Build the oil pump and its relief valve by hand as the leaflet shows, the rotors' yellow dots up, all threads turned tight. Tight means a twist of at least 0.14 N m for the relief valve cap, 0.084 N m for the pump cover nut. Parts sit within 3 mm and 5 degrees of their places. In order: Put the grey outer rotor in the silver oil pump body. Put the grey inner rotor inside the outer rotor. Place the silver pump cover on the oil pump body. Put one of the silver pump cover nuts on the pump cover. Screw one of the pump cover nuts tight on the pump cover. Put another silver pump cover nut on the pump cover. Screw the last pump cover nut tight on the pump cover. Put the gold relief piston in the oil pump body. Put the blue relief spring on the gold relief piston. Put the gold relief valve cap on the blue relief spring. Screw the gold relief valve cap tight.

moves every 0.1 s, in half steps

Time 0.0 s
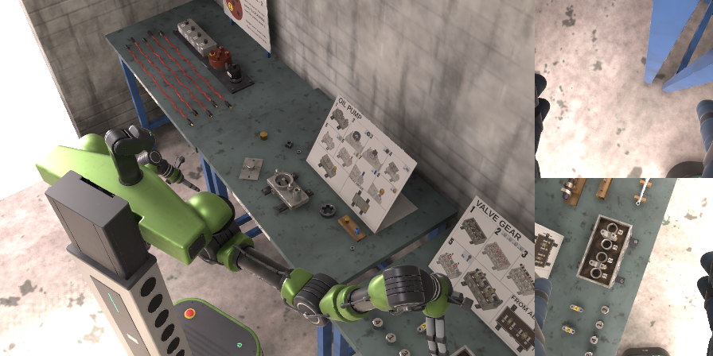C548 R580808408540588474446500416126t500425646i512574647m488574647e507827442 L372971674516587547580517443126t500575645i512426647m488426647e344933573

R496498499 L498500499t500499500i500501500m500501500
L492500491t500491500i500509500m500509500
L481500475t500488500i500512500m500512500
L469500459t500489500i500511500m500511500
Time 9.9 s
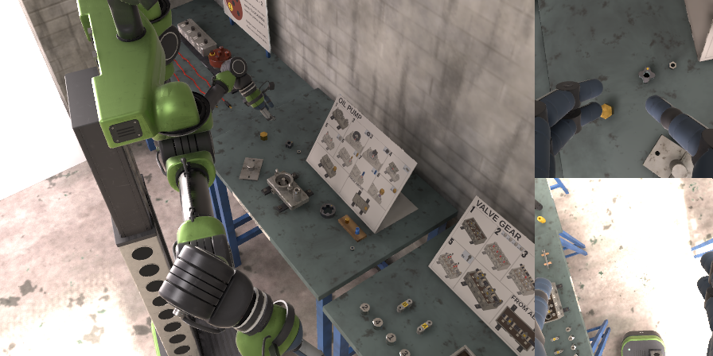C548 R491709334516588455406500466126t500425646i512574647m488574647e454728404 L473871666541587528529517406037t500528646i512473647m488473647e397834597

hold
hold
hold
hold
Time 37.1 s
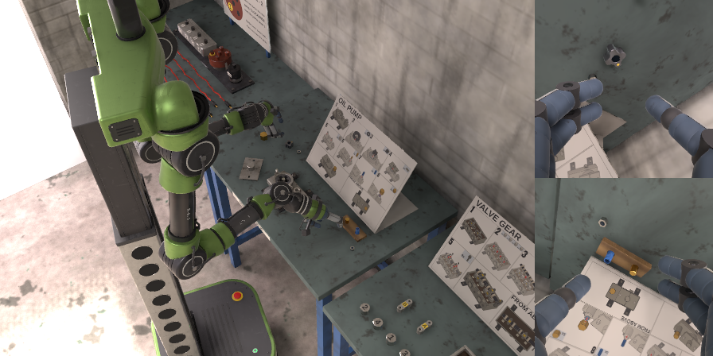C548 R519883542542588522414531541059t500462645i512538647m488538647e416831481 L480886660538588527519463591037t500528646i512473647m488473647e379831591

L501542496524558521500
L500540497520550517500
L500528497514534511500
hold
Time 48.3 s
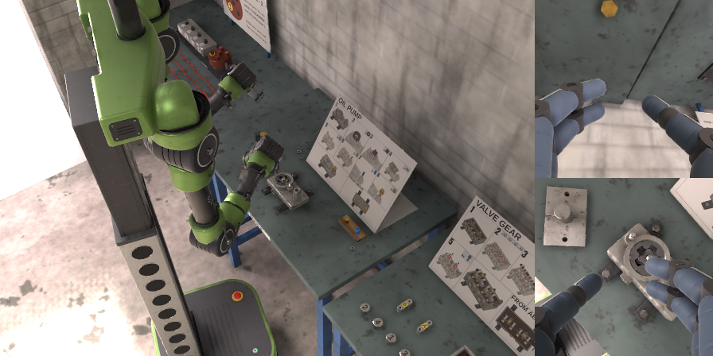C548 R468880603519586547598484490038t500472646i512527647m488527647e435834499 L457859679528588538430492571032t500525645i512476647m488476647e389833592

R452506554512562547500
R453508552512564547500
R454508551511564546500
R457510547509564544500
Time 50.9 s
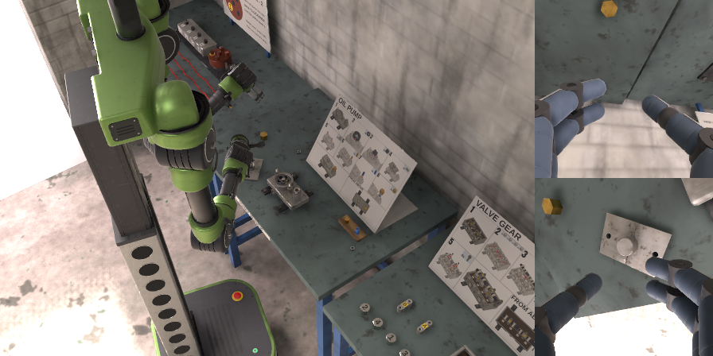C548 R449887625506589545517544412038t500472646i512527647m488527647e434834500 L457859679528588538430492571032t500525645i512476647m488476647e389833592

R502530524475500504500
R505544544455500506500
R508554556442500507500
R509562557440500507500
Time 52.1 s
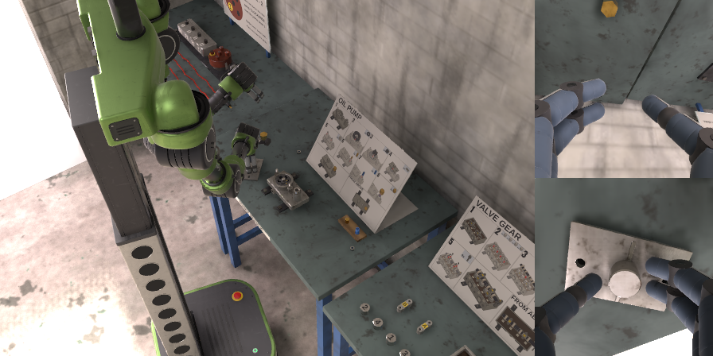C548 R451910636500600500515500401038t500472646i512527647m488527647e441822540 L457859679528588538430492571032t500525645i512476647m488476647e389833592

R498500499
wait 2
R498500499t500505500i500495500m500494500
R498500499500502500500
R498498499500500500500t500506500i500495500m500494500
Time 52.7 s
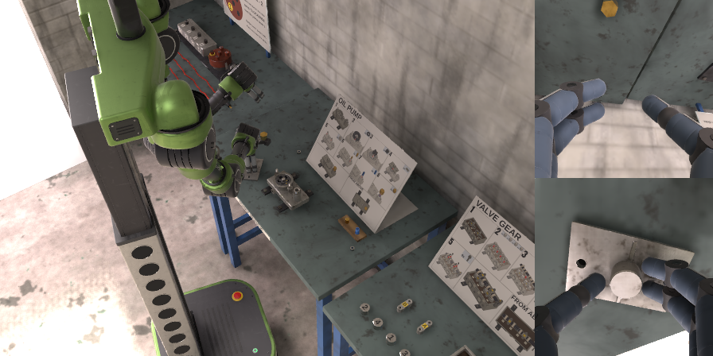C548 R451911637500600500515500401030t500476646i512523647m488522647e441822540 L457859679528588538430492571032t500525645i512476647m488476647e389833592

R498498499t500506500i500495500m500494500
Rt500506500i500495500m500494500
Rt500506500i500495500m500494500
Rt500501500i500495500m500499499
Rt500505498i500497499m500495498
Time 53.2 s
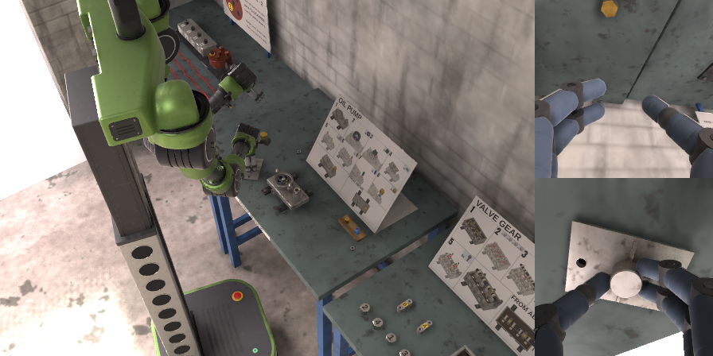C548 R451911637500600500515500401021t500480646i512519647m488519648e441822540 L457859679528588538430492571032t500525645i512476647m488476647e389833592

Rt500513495i500492497m500489496
Rt500520491i500487495m500484494
Rt500516493i500490496m500487495
Rt500515494i500489496m500487495
Rm500486495
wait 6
R498496499
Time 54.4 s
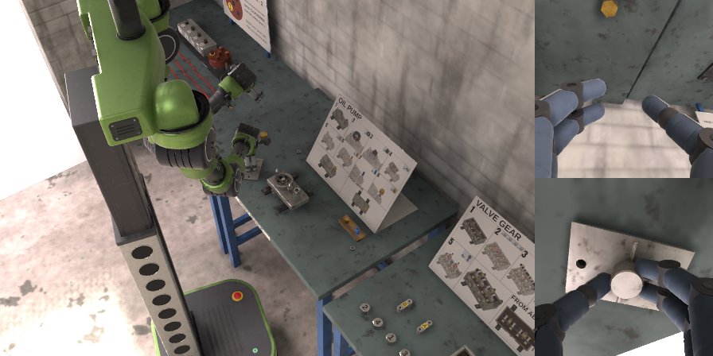C548 R451911637500600500515500401018t500482645i512518646m488518647e441822540 L457859679528588538430492571032t500525645i512476647m488476647e389833592

R500482497
R500466497
R502438494506494499500
R506414489512490497500
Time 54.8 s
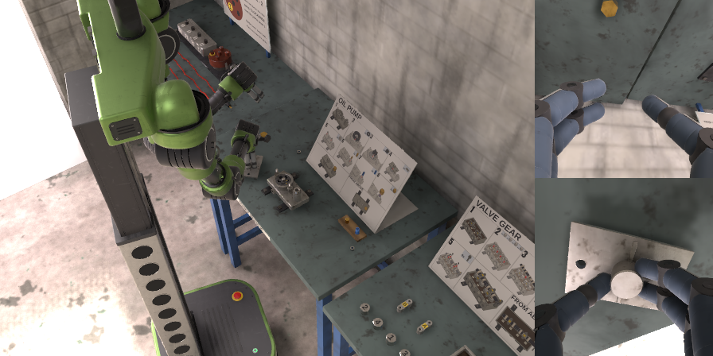C548 R451905637500600501516501401018t500482645i512518646m488518647e440823538 L457859679528588538430492571032t500525645i512476647m488476647e389833592

R516394475519478494500t500515494i500488496
R532382461527468490500t500517493i500487495m500484494
R553386440530456487500t500519491i500485494m500482493
R571400423529446484500t500520491i500484494
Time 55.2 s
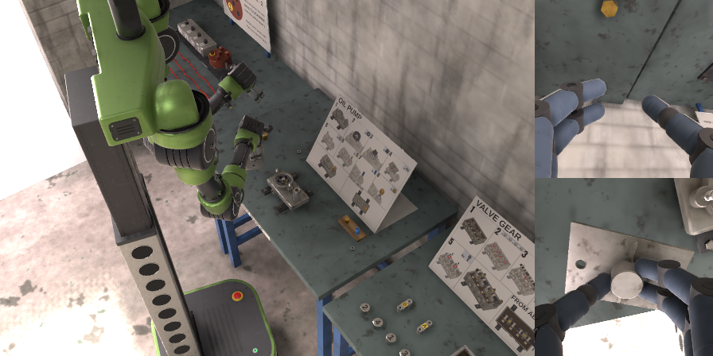C548 R457888631504599515534513407018t500483645i512518646m488518647e440829524 L457859679528588538430492571032t500525645i512476647m488476647e389833592

R587424408518440483500
R595452401505438484500m500481493
R595486404486438489500
R588514413472440497500
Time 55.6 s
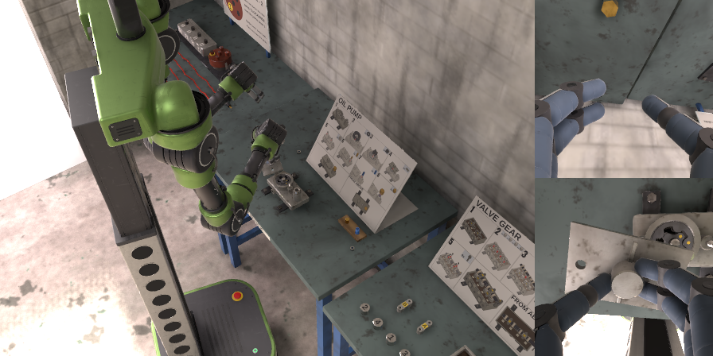C548 R470881618506598520560513421018t500483645i512518646m488518647e442831514 L458859679528588538430492571032t500525645i512476647m488476647e389833592

R573536433463446502500
R555546451462454507500
R533536470472470507500
hold
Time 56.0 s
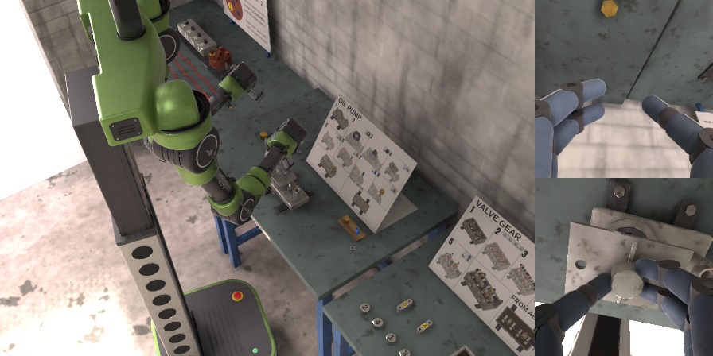C548 R480888609500600502579501439018t500483645i512518646m488518647e449829522 L458859679528588538430492571032t500525645i512476647m488476647e389833592

hold
hold
hold
hold
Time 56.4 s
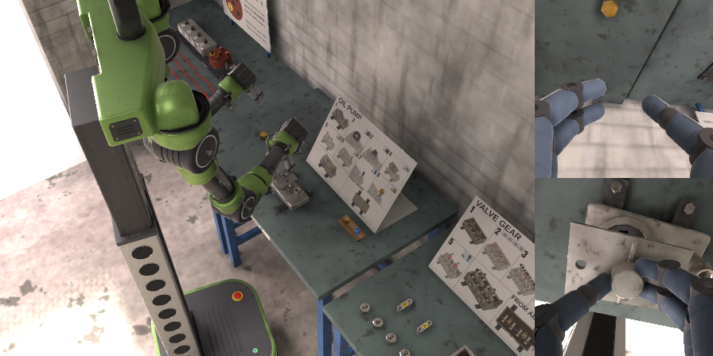C548 R480888608500600500580500440018t500483645i512518646m488518647e450828523 L457859679528588538430492571032t500525645i512476647m488476647e389833592

R503504502
R508510506500502500500
R510518507500504500500
R508522506
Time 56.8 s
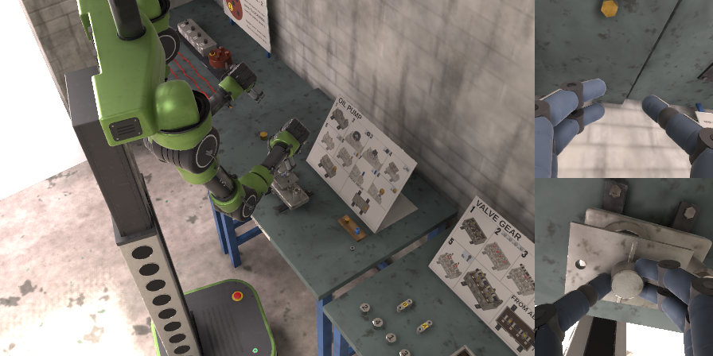C548 R481890609499600500579500439018t500483645i512518646m488518647e451827524 L458859679528588538430492571032t500525645i512476647m488476647e389833592

R505524504
R502524501
R500524497
R500524497501500498500
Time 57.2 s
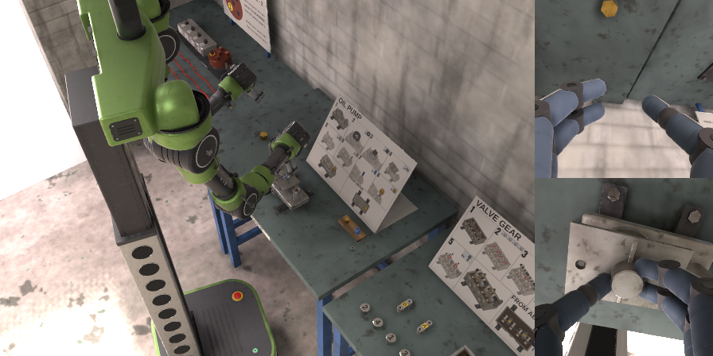C548 R482894610499600500579500438018t500483645i512518646m488518647e451827525 L457859679528588538430492571032t500525645i512476647m488476647e389833592

R500524497
R500520497
hold
hold
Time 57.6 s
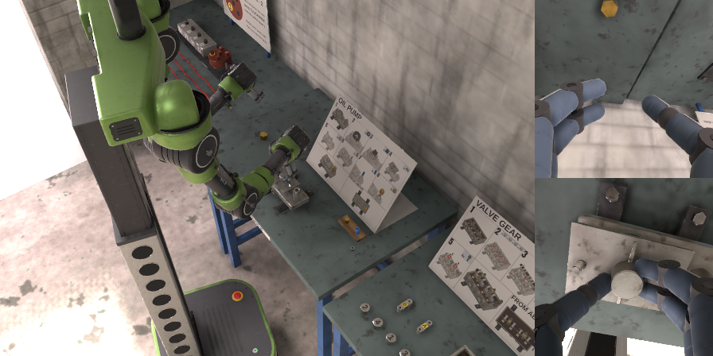C548 R482898610500600500579500438018t500483645i512518646m488518647e452827526 L457859679528588538430492571032t500525645i512476647m488476647e389833592

hold
hold
R497502498500502500500t500510497i500492497m500490497
Rt500501500i500499500m500499500
Rt500499500i500502500m500501500
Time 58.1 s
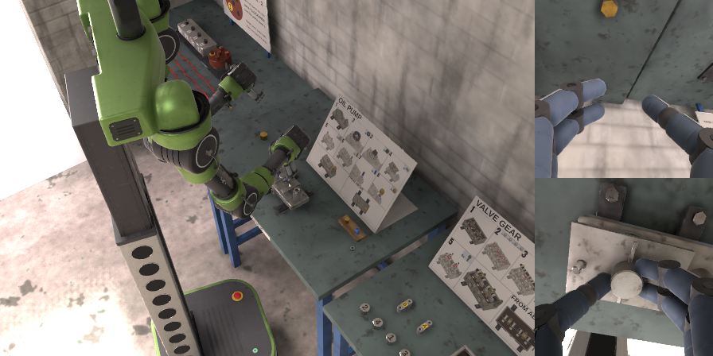C548 R482898610500600500578500438019t500482645i512518646m488518647e452827526 L457859679528588538430492571032t500525645i512476647m488476647e389833592

R498496496t500498499i500503500m500503500
R499480494503498500500t500497500i500504500m500504500
R502460491508498496500t500496500i500504500m500505500
R510436480517500490500t500495500
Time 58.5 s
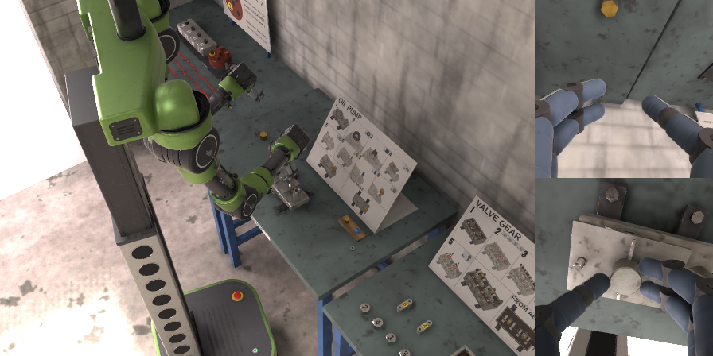C548 R482896609501600501579500438027t500478645i512522646m488522647e451827524 L458859679528588538430492571032t500525645i512476647m488476647e389833592

R518420463529502482500t500497500
R531416438538506473500
R544420415542510467500m500500499
R558430393539516465500
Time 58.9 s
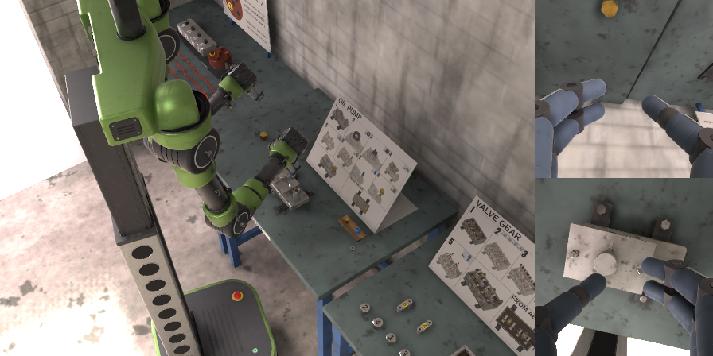C548 R487884603513598518577502436032t500475645i512524646m488524647e444832510 L457859679528588538430492571032t500525645i512476647m488476647e389833592

R566444379532520464500
R575460371523524470500
R580472367515528474500
R583484367506530482500
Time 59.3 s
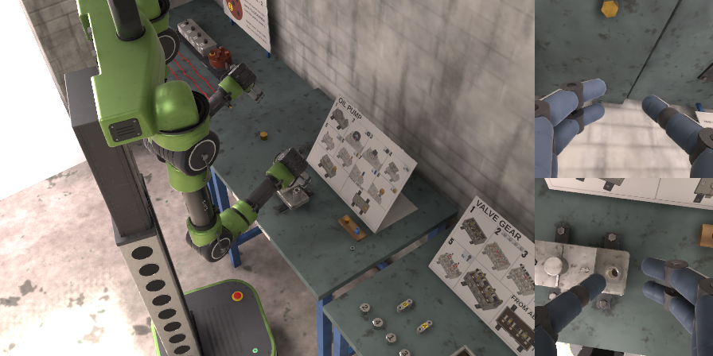C548 R498876584531590530569500428031t500475645i512524646m488524646e432834494 L457859679528588538430492571032t500525645i512476647m488476647e389833592

R583494367500532487500
R583504367496532495500
R583514367496534499500
R583526367496532502500
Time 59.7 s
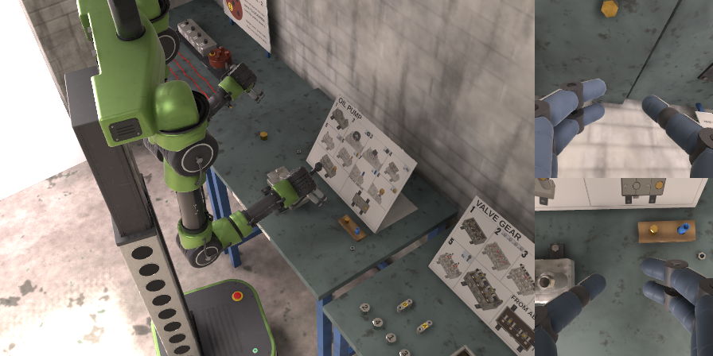C548 R512876563540588524556497417031t500475645i512524646m488524646e426833491 L458859679528588538430492571032t500525645i512476647m488476647e389833592

R582540371498532503500
R576558379500528503500
R568572391503524502500
R553582413503518502500
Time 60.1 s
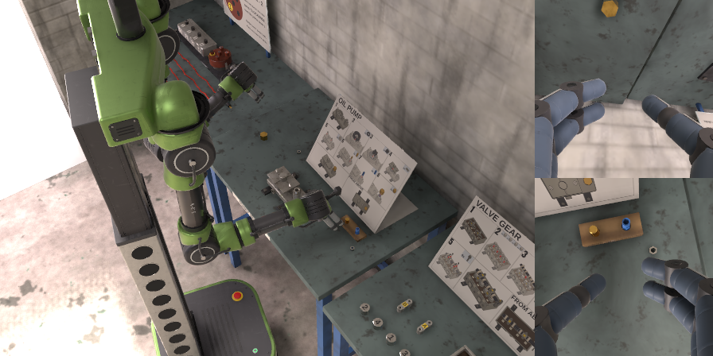C548 R524884544541589518543499410031t500475645i512524646m488524646e426833494 L458859679528588538430492571032t500525645i512476647m488476647e389833592

R538578436503512500500
R522558461
hold
R502512491500502500500
